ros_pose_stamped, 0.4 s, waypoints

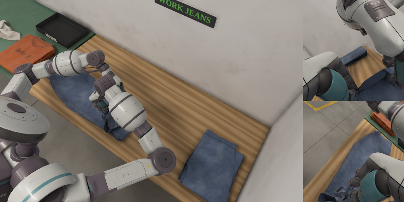R 542 95 180, 15 -29 -95, -17 94 -31, 0, tips 21 50 154, 31 67 155, 7 65 154. L 655 114 180, -4 -32 -95, -18 93 -31, 0, tips 20 -52 151, 25 -70 154, 6 -67 154. Base. Camera 155 -611 1348, 43 39 -81, 72 -70 4
right_pose: {position: {x: 0.5421, y: 0.0946, z: 0.1799}, orientation: {x: -0.097, y: 0.982, z: -0.151, w: 0.062}}
right_gripper: {position: 0.0000}
right_thumb: {thumb_x: 0.0214, thumb_y: 0.0499, thumb_z: 0.1535}
right_index: {index_x: 0.0315, index_y: 0.0669, index_z: 0.1552}
right_middle: {middle_x: 0.0070, middle_y: 0.0651, middle_z: 0.1540}
left_pose: {position: {x: 0.6549, y: 0.1145, z: 0.1805}, orientation: {x: 0.087, y: -0.983, z: 0.159, w: 0.037}}
left_gripper: {position: 0.0000}
left_thumb: {thumb_x: 0.0198, thumb_y: -0.0524, thumb_z: 0.1512}
left_index: {index_x: 0.0250, index_y: -0.0703, index_z: 0.1543}
left_middle: {middle_x: 0.0060, middle_y: -0.0675, middle_z: 0.1535}
base: {forward: 0.0000, left: 0.0000, turn_left: 0.000}

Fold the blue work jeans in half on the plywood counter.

right_pose: {position: {x: 0.5336, y: 0.1379, z: 0.1357}, orientation: {x: -0.098, y: 0.974, z: -0.194, w: 0.067}}
right_thumb: {thumb_x: 0.0263, thumb_y: 0.0858, thumb_z: 0.1366}
right_index: {index_x: 0.0287, index_y: 0.0428, index_z: 0.1438}
right_middle: {middle_x: 0.0071, middle_y: 0.0547, middle_z: 0.1486}
left_pose: {position: {x: 0.6462, y: 0.1577, z: 0.1358}, orientation: {x: 0.084, y: -0.975, z: 0.202, w: 0.032}}
left_thumb: {thumb_x: 0.0252, thumb_y: -0.0798, thumb_z: 0.1385}
left_index: {index_x: 0.0286, index_y: -0.0474, index_z: 0.1443}
left_middle: {middle_x: 0.0066, middle_y: -0.0586, middle_z: 0.1490}
base: {forward: -0.0002, left: 0.0001, turn_left: 0.000}
